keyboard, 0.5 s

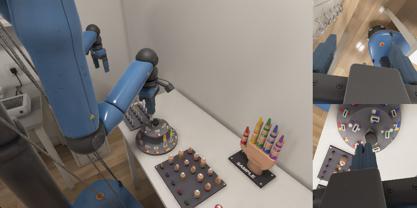R -45 456 597, 0 100 1, 34 0 94, 2. L -370 461 1067, 0 100 0, 76 0 -65, 94. Base. Camera 634, -3 58 81, 100 5 0

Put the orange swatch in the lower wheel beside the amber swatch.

R> d12 f71 s62 q17 x2
